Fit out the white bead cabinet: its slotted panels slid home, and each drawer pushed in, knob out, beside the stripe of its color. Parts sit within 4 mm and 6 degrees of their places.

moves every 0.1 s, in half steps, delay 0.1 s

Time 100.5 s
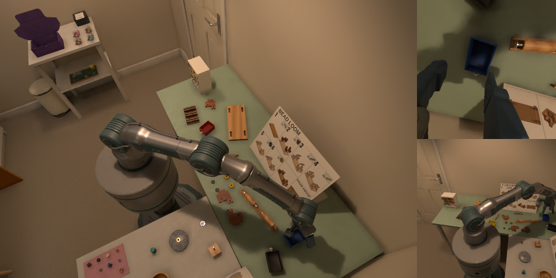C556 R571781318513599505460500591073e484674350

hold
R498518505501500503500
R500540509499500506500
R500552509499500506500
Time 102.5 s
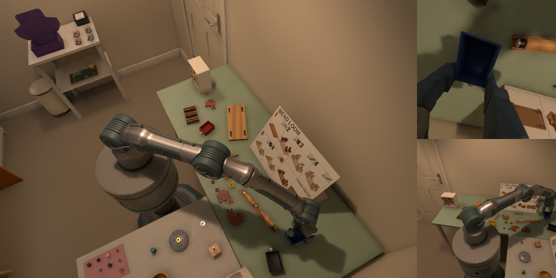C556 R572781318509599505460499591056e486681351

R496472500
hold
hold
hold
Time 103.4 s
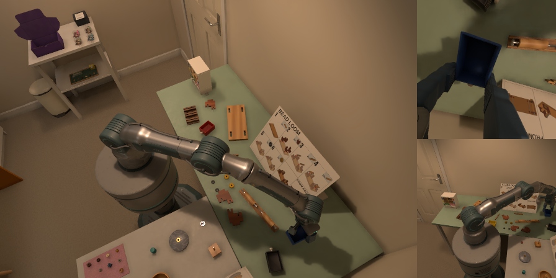C556 R572776319509599505459499591056e485676351

R462484612504464515500
R453482618506462517500
R445482617507460519500
R440480615509460519500
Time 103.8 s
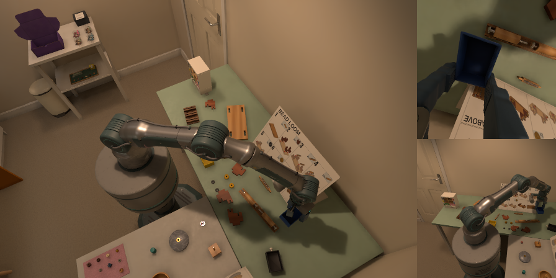C556 R565774341497600509439491578056e486665360

R434478612509458518500
R428476609507458518500
R422476605509460519500
R418474600509460518500
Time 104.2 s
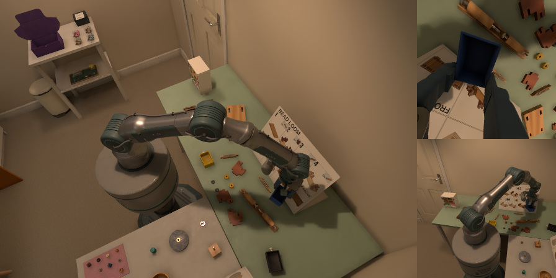C556 R552770363482598511421479557056e485654371

R415474597509460518500
R414472595510460517500
R417474599510458517500
R424478603510456513500
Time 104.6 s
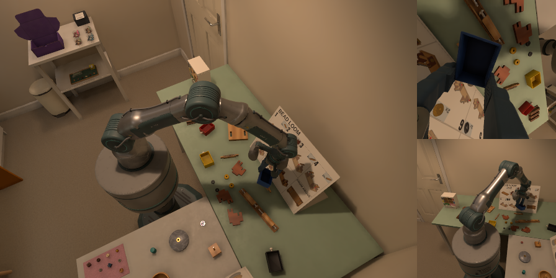C556 R538766380470595510412469535056e482644382

R435484608509454510500
R445490613510452506500
R456496617508450501500
R464500620510452497500
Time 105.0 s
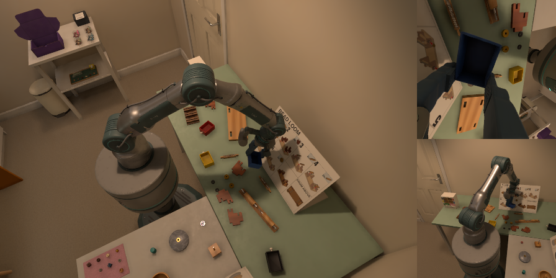C556 R524763404461592504408461500056e479638395

R468502621510452496500
R469504621511454495500
R464506621509454494500
R458506619510454495500
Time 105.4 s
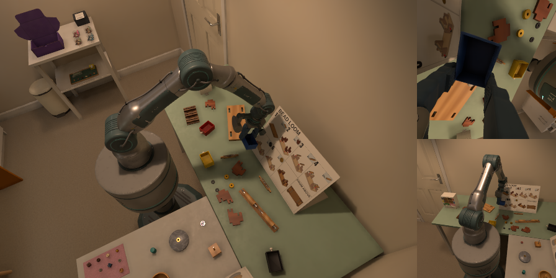C556 R518764429463593497413465467056e476636411

R452506617510452495500
R447506612511452496500
R442504610509454496500
R438504608510454497500
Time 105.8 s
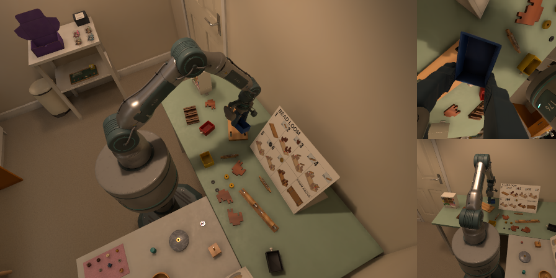C556 R510766449468594492426469441056e470635427

R431504607511454496500
R426504602511452497500
R420504598510452497500
R417504595511452498500
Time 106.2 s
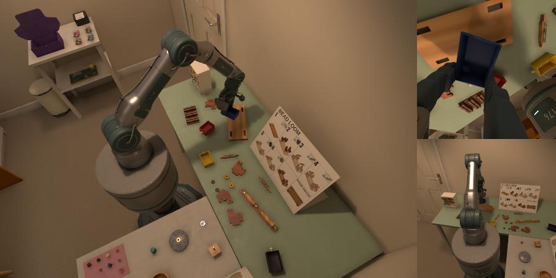C556 R497767471473596488449475418056e461634441

R411506591509454500500
R409504586511454500500
R404504582510452499500
R400504577510452499500
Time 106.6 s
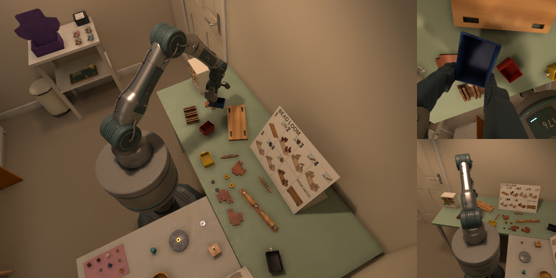C556 R477769492480597486482482403056e450633452

R396504571508452501500
R397504569510454499500
R397502570510454500500
R402502575512458499500
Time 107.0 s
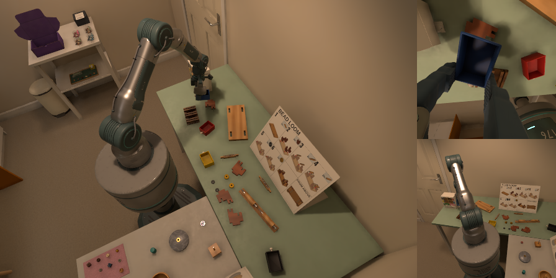C556 R457770506485598486516488402056e437633462

R413502584513464498500
R428502590513470497500
R444500591513476498500
R458498578513484499500
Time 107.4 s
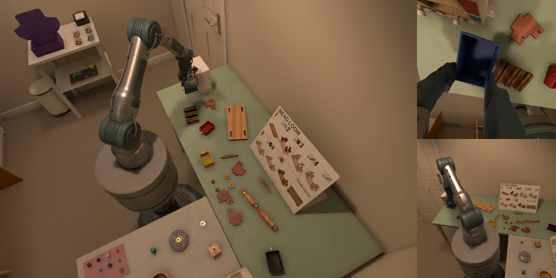C556 R441771521490599489537494407056e424635470

R477496547
R492496516504498500500
hold
hold
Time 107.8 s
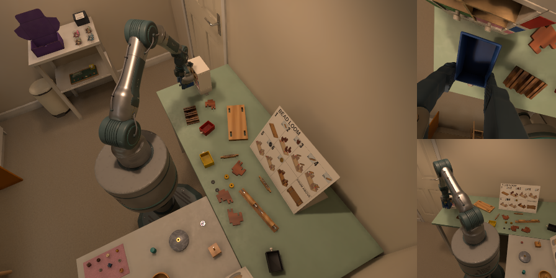C556 R435771532491599494544498410056e420637473

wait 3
R504498496
R505498494
hold
R502496496
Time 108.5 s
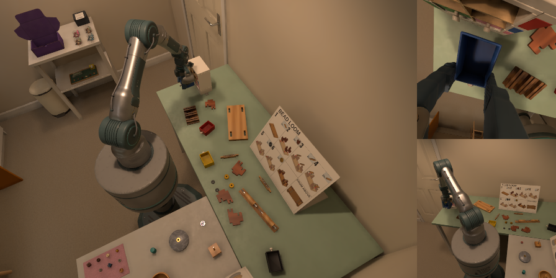C556 R436771532491599494544498410056e420637473

hold
hold
R508496502503500499500
R515496505504500500500
R521496508504500500500
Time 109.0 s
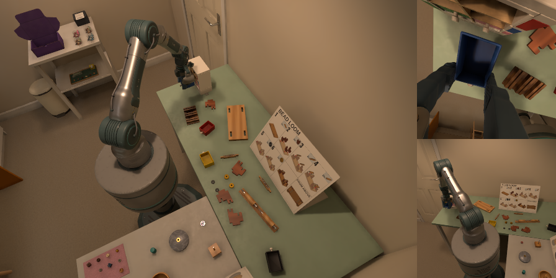C556 R437771532491599494544499410056e421637473

R521496508504500500500
R513496506
hold
hold
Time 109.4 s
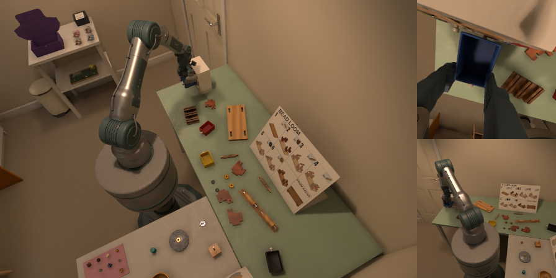C556 R440771534491600497544501410056e423638473

hold
hold
R503498499499502502500
R506498501499504502500
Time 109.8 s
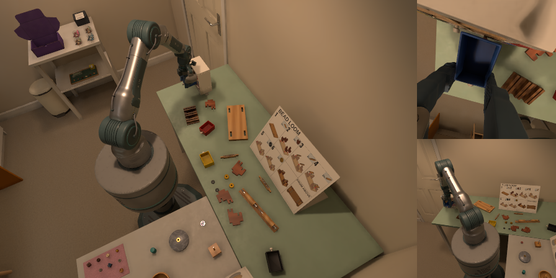C556 R440771534491600497544501410056e423638473

R510498503
R510498503
R510498502
R513498502
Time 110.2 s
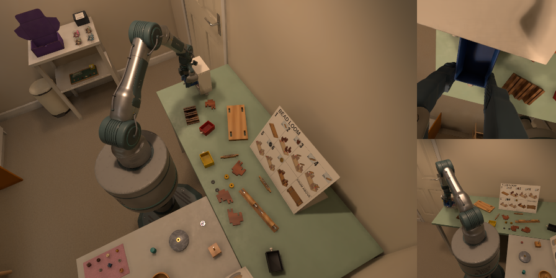C556 R442771535490599497543501410056e424639473

hold
hold
hold
R512496503499500502500
R525494508
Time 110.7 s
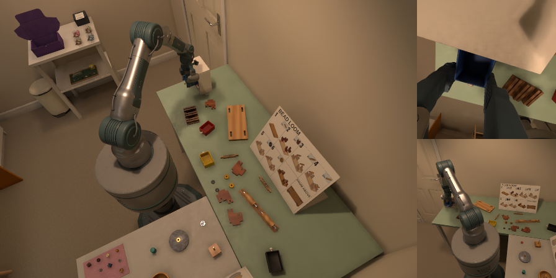C556 R443771536490599496543501410056e424640473

R538494514
R538496514500498500526
R525498508
hold
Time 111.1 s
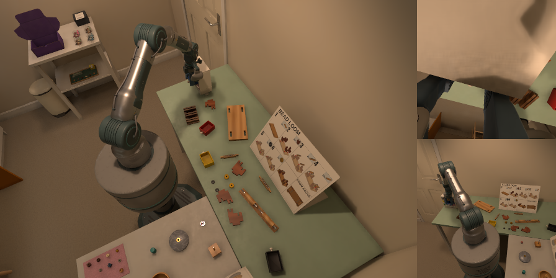C556 R449771539489599495543501410058e428644474

hold
R497496496501500498508
R486498488503500495500
R469498476505502489500
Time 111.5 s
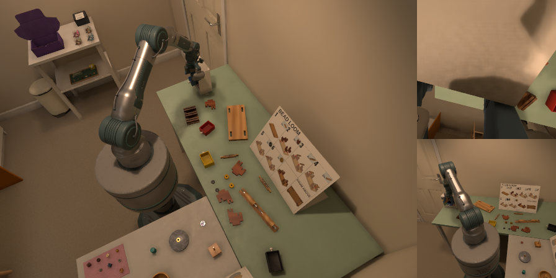C556 R450771539490599496544501410086e428644474

R453496473509502482500
R447496476510500474500
R453498500513500468500
R465498526515500469500
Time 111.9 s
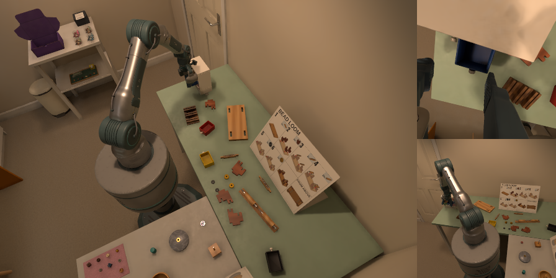C556 R443771535502600501543500410090e420636472

R482496542514500476500
R498498541511500481500
R518498531
R533498520503500495500
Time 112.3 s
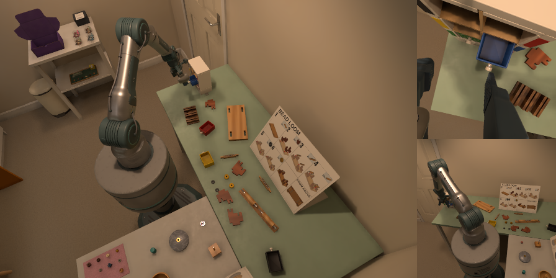C556 R438771542519598509543500410090e412635474

R540496515
R538498514
R532496513
R523498509
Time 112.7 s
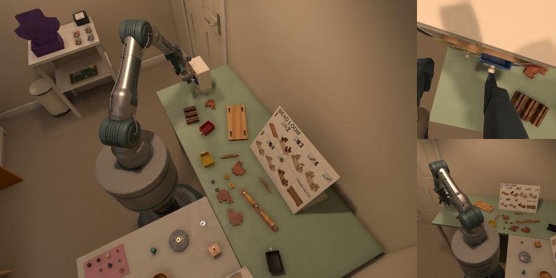C556 R445771546522597510543500410090e414638475

R512498503
hold
hold
R489494472498506499483
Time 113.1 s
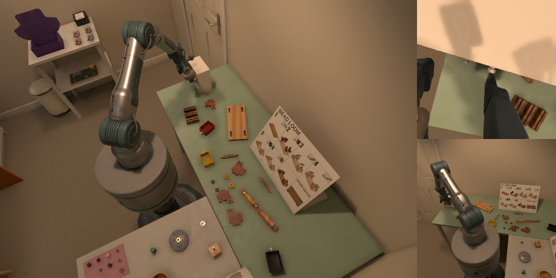C556 R448771547521597510543500410090e416640476

R478492443496514498500
R487496406492524498500
R507500383488534497500
R518504368487540495500
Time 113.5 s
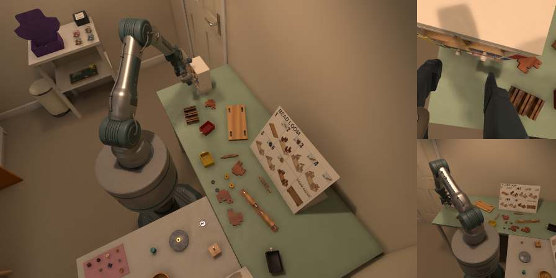C556 R445771540523597507537498407080e414635473

R517502365485540493500
R514498366485538492500
R514494366487538492500
R514494365487540488500
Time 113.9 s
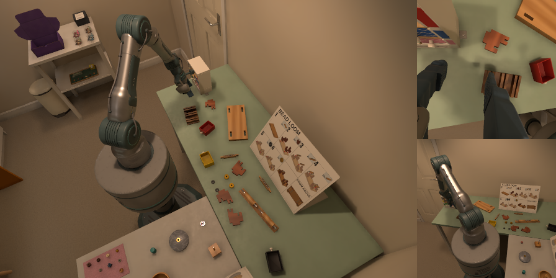C556 R449772512527596491508488401073e416629468

R514494365487540487500
R517498366488542486500
R519502366489542485500
R524508366490544483500
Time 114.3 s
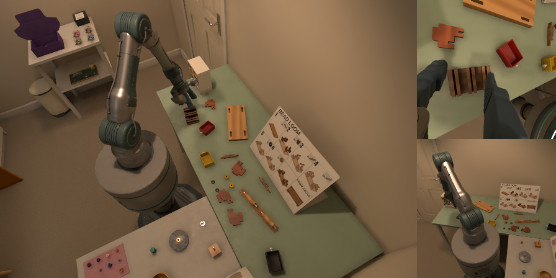C556 R451771485530592476480481404073e418624463

R526512368490546480500
R529516369490548478500
R528520370490548478500
R525520371491550476500
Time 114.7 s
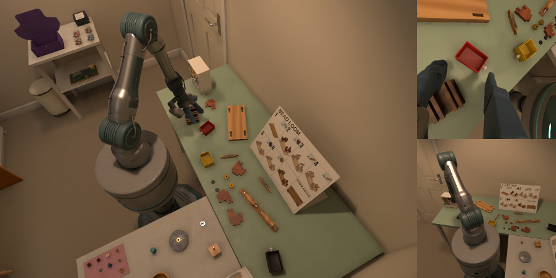C556 R456773459531586461449480416073e425625461

R521520370491550473500
R514518369492548471500
R508518370493546471500
R501514384495542473500
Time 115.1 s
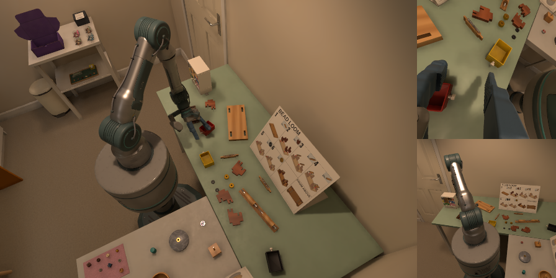C556 R461777434530578446421488440073e436632461

R497510403495536476500
R497504442497522486500
R498500477
hold
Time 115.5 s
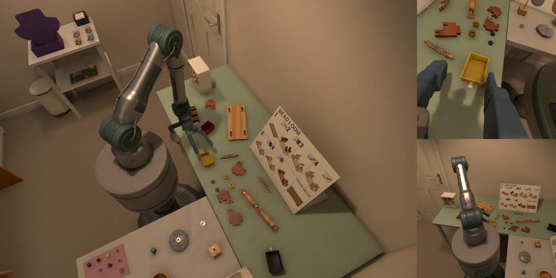C556 R461780416527573437408499460073e446638460

hold
R498498499
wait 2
R496500498
hold
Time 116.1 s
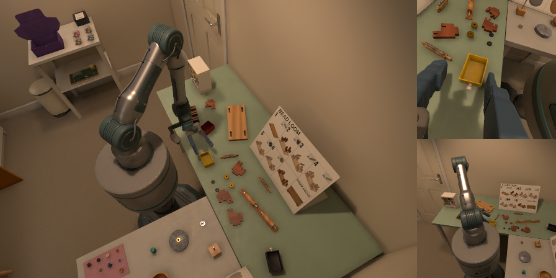C556 R461780415527572436408500461073e446638460

hold
hold
R503522493499500502500
R507544488498500504500
